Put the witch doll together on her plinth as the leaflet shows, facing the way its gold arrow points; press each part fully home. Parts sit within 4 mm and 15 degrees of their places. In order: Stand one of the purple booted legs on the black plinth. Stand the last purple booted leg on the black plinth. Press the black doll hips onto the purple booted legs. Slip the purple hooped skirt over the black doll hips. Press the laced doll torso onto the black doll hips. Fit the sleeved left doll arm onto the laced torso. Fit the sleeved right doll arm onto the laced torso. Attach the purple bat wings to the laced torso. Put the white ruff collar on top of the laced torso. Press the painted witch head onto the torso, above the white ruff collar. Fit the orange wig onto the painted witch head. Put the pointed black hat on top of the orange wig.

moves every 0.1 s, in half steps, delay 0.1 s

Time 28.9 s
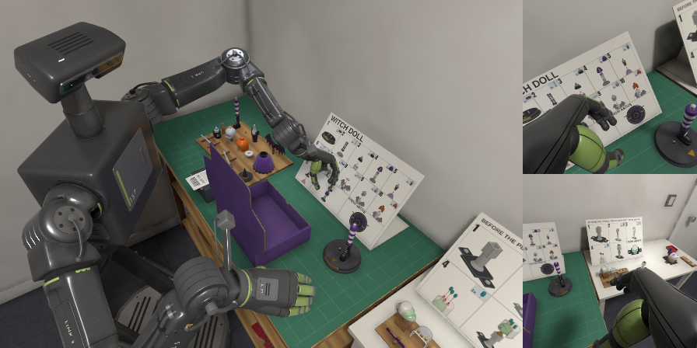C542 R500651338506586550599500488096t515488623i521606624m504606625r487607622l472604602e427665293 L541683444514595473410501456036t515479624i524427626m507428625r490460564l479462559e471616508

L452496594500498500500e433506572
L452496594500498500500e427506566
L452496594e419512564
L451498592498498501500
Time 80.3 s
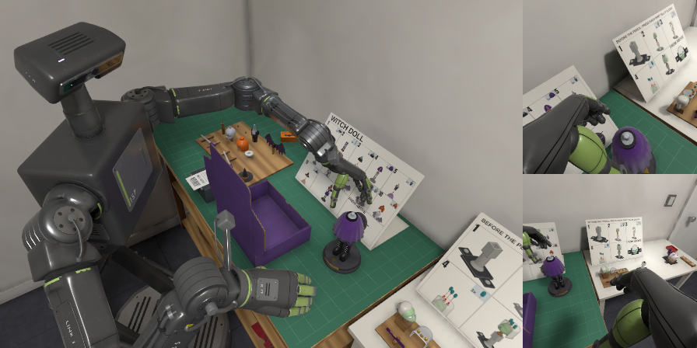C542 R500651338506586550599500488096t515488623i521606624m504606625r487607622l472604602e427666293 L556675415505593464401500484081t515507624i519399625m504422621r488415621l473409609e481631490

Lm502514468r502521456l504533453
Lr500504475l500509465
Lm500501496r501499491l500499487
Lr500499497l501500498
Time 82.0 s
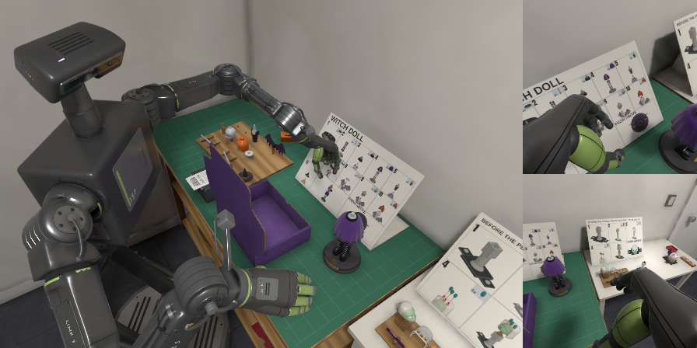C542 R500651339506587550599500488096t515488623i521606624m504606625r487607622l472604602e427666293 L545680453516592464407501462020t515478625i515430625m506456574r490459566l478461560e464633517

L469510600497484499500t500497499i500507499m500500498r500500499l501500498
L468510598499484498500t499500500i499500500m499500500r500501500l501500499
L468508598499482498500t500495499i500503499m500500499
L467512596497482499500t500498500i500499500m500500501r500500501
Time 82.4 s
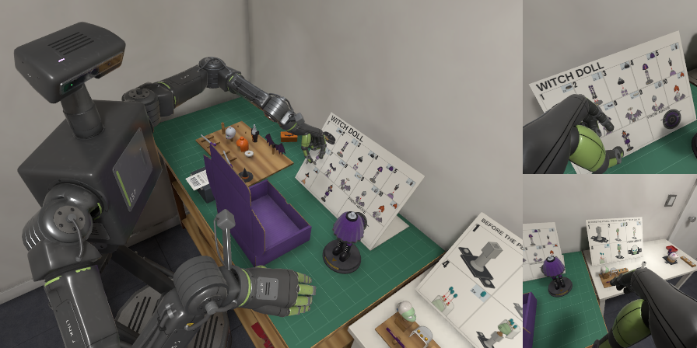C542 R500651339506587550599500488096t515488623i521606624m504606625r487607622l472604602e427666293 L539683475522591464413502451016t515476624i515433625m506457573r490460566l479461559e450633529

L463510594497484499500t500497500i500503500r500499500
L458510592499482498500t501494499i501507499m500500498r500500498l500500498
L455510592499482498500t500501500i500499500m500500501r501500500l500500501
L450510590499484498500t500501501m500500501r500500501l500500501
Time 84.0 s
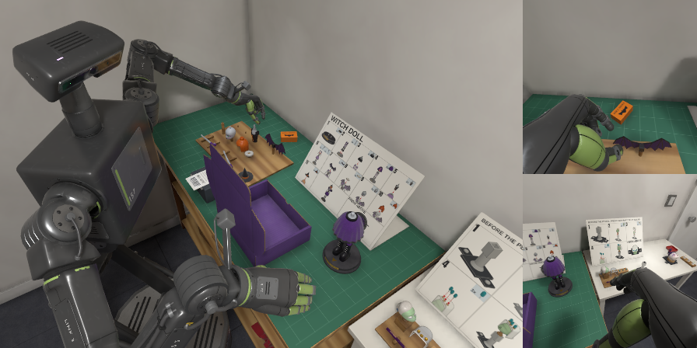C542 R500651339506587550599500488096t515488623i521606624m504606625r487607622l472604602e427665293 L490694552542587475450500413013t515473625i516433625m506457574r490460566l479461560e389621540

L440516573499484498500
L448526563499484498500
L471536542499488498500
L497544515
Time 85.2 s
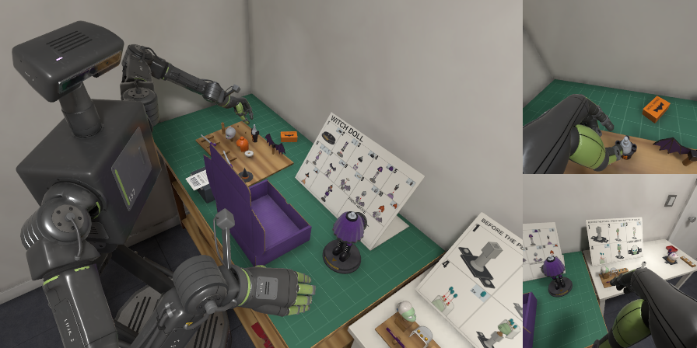C542 R500651339506587550599500488096t515488623i521606624m504606625r487607622l472604602e427665293 L480707567546586480462499408013t515473625i516433625m506457574r490460566l479461560e384625539

L516530488500504500500
L515528489500504500500
L513524490
L509516495
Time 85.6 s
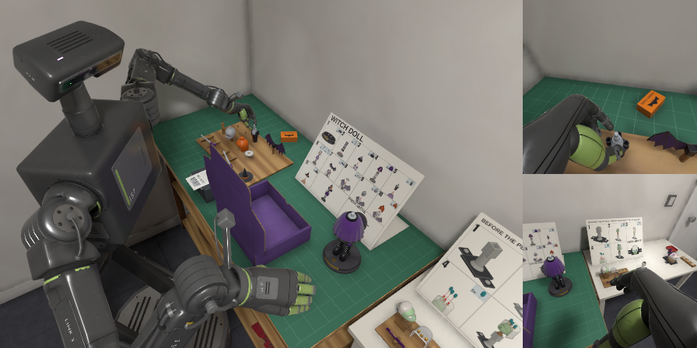C542 R500651339506587550599500488096t515488623i521606624m504606625r487607622l472604602e427665293 L484714565546586478459499409013t515473625i516433625m506457574r490460566l479461560e389630541

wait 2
Lt500498500
Lt500493500i500503501
hold
Lt500494499i500504500
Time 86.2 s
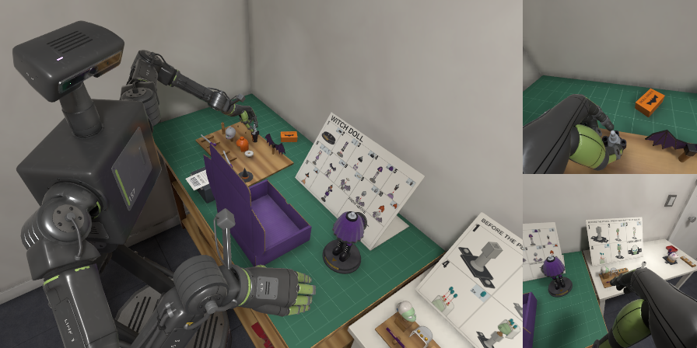C542 R500651339506587550599500488096t515488623i521606624m504606625r487607622l472604602e427665293 L485715565546586478459499409010t515470625i516434625m506457574r490460566l479461560e391631541

Lt500494500i500507500
Lt500495500
Lt500499499i500503499
Lt500493497i501507497m500500499r500500498l500500499
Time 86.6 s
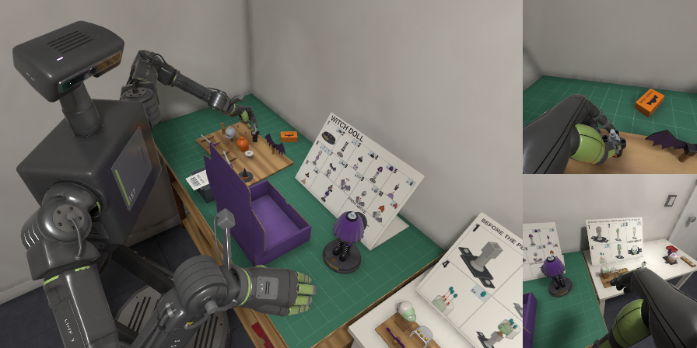C542 R500651339506587550599500488096t515488623i521606624m504606625r487607622l472604602e427665293 L485715565546586478459499409003t515465625i515438627m506457574r490460566l479461560e391631541

Lt501487495i502512495m500500497r500500497l500500497
L499498498t501485494i502513495r500500497l501500497
Lt501485495m500500497r500500497
Lt501489497i502509498m500500497r500500497l501499498
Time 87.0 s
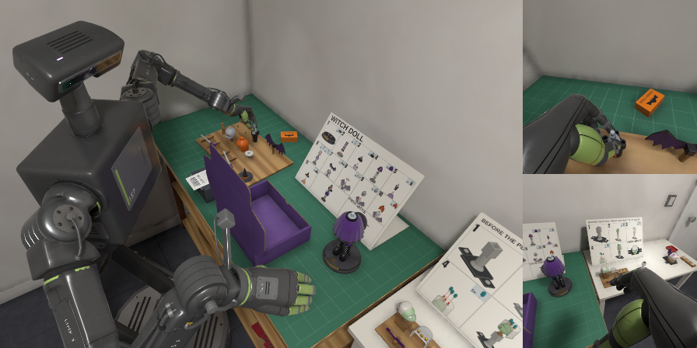C542 R500651339506587550599500488096t515488623i521606624m504606625r487607622l472604602e427665293 L485715565546586478459499409001t515464624i516440625m506456572r490460564l479461557e390631541

Lt500494498i501505499m500500497r500500497l500500498
L497490499m500500497r500499498l500500498
L499476498
L502462499500502500500t500493498i500506498l500499499
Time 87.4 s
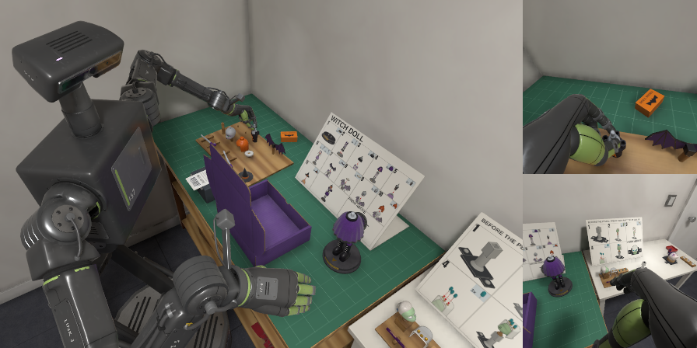C542 R500651339506587550599500488096t515488623i521606624m504606625r487607622l472604602e427665293 L484714565546586478459499409000t515463624i516441625m506456568r490460560l479460555e390631541

L499456498t501492498i501507498m500500499r500499499
L498466497t501491498i501508498m500500498r500499498l500499499
Lt502490497i502509497l500499498
L499494498t502489496i502511496m500499498r499499498
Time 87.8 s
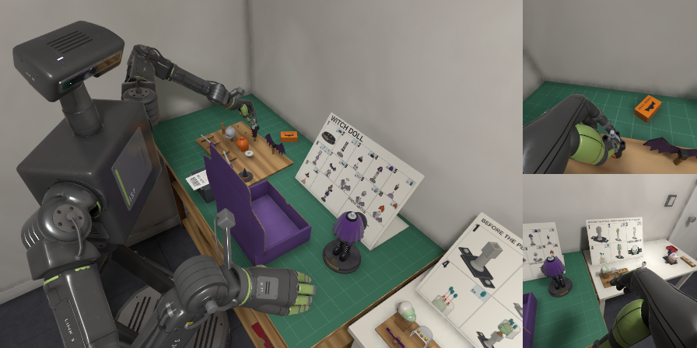C542 R500651339506587550599500488096t515488623i521606624m504606625r487607622l472604602e427665293 L485707565545586478458499409000t515462624i516441625m506456567r490458559l478459554e388626541

Lt502488496i502512496m500499498
Li501512496m500499498r500499498l500500499
Lt502487496m500500498
hold
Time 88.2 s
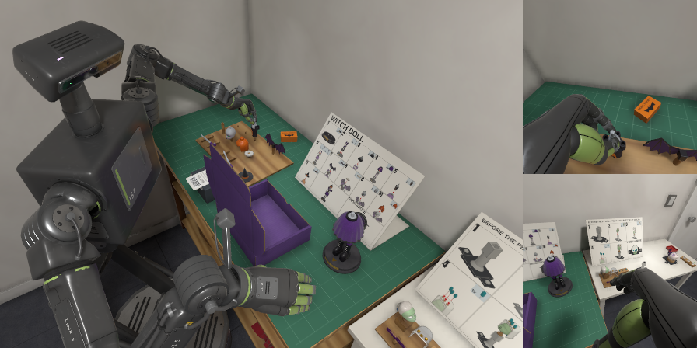C542 R500651339506587550599500488096t515488623i521606624m504606625r487607622l472604602e427665293 L485707565545586478458499409000t515462624i516442625m506455564r490458557l478458552e388626541

L500498496
Li502513495
hold
hold
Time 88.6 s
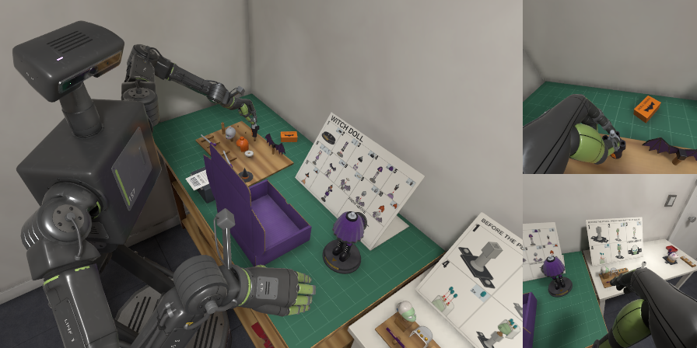C542 R500651339506587550599500488096t515488623i521606624m504606625r487607622l472604602e427665293 L485707565545586478458499409000t515461624i516441625m506455563r490457556l478459551e388626541

Le493510499
Re499500498 Le484524495
L497496499e481530495
Le483534494
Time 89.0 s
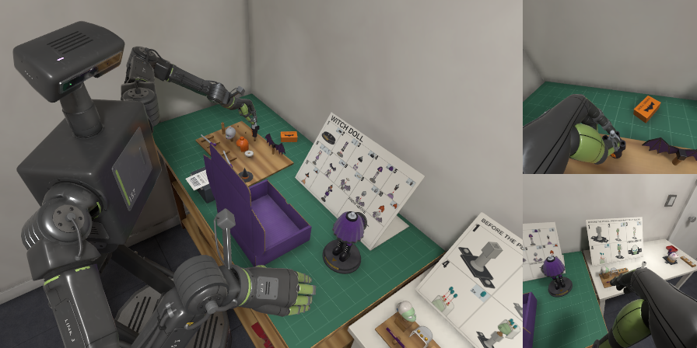C542 R500651339506587550599500488096t515488623i521606624m504606625r487607622l472604602e427665293 L485707565546586478458499409000t515461624i516442625m506455563r490457556l478459551e387629540

Le483534494
Le482534492
Le482544489
Le484544488
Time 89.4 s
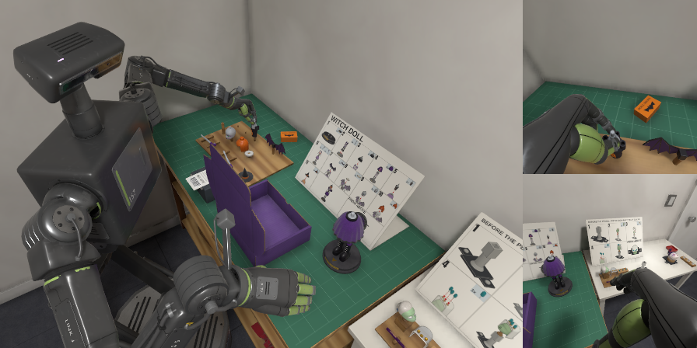C542 R500651339506587550599500488096t515488623i521606624m504606625r487607622l472604602e427666293 L485707565545586478458499409000t515461624i516442625m506455563r490457556l478459551e383636539

Le486546487
hold
hold
hold
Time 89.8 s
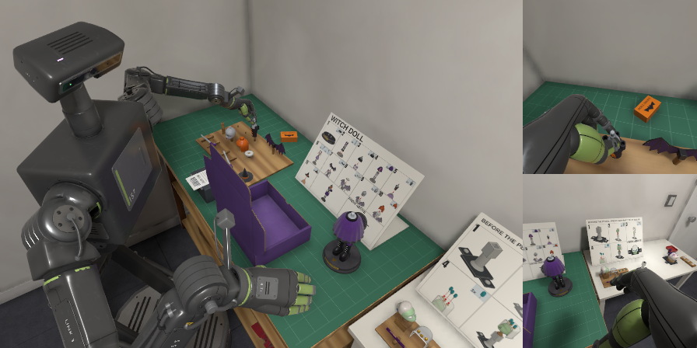C542 R500651339506587550599500488096t515488623i521606624m504606625r487607622l472604602e427665293 L485707565546586478458499409000t515461624i516442625m506455563r490457556l478459551e380645536

L507474480502498499500
L515452462e495508496
L523436446500498500500e502504499
L527426437500498500500e512496505
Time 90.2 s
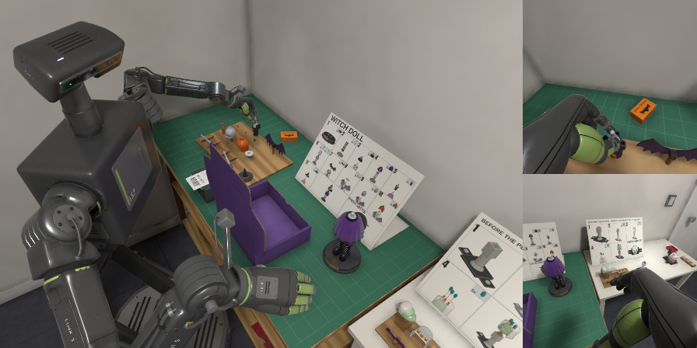C542 R500651339506587550599500488096t515488623i521606624m504606625r487607622l472604602e427665293 L486702561546586479459500409000t515461624i516442625m506455563r490457556l478459551e379645536

L529422433502498499500e518494508
L529422433500498500500e529490511
L530420435500498500500e537488513
L530422435500498500500e545486514
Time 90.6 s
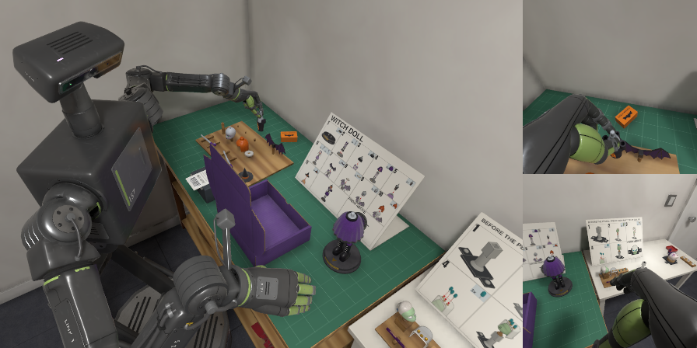C542 R500651339506587550599500488096t515488623i521606624m504606625r487607622l472604602e427665293 L493686547546586480460500408000t515461624i516442625m506455563r490457556l478459551e383644537

L529422433500498500500e550480516
L529420433t503486495e561476514
L531424432500498500500e571474513
L534426433502498499500
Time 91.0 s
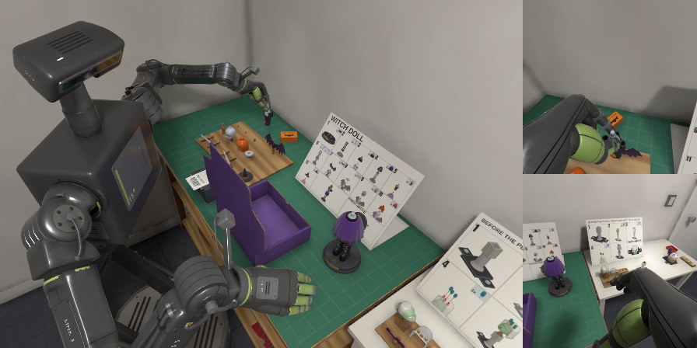C542 R500651339506587550599500488096t515488623i521606624m504606625r487607622l472604602e427665293 L499669533547586481462500408000t515461624i516442625m506455563r490457556l478459551e394640541

L542434431502498499500
L551442428500498500500
L561458429500498500500
L568472430500498500500
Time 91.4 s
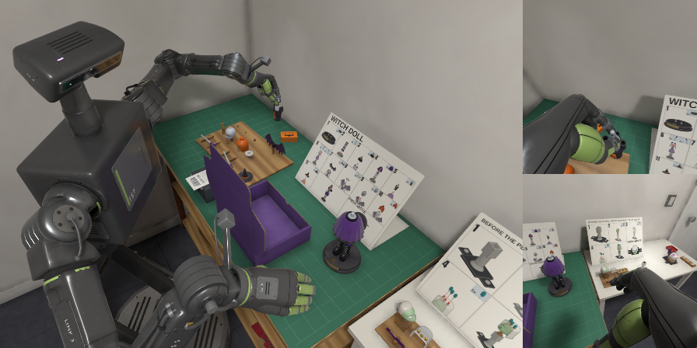C542 R500651339506587550599500488096t515488623i521606624m504606625r487607622l472604602e427665293 L511653516547586483464501407000t516462624i516442625m506455563r490457556l478459551e419627541

L574484431500498500500
L576492430502498499500
L568498425502498499500e595454453
L562498419e592456444
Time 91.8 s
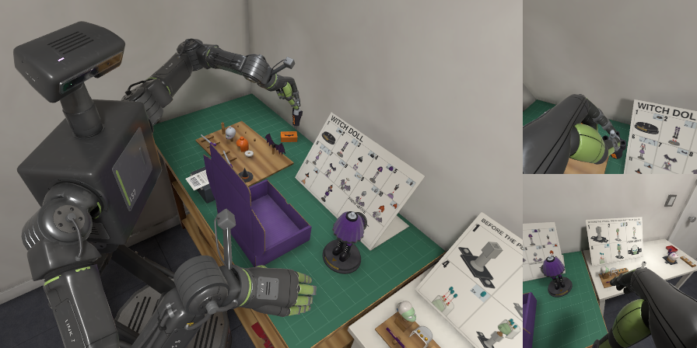C542 R501651339506587550599500488096t515488623i521606624m504606625r487607622l472604602e427665293 L526651503547587484465502406000t516462624i516442625m506455563r490457556l478459551e436619536

L552496413501496497500
L542498408
L532496402500498500500
L526498399500498500500e570478424
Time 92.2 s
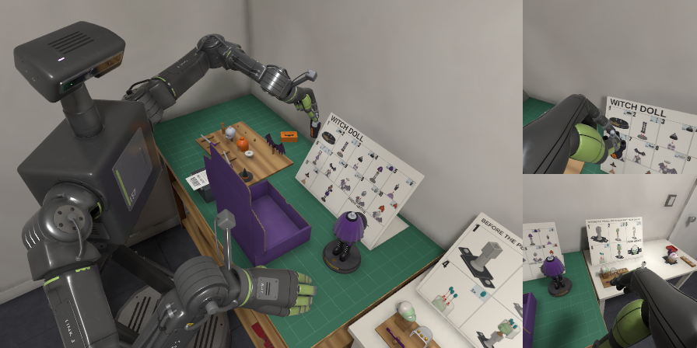C542 R501651339506587550599500488096t515488623i521606624m504606625r487607622l472604602e427665293 L538651484548586486468503405000t516462624i516442625m506455563r490457556l478459551e456611523

L523498398e564478418
L521498399502498499500e560484414
L520498400e555492410
L520498400500498500500e550496405
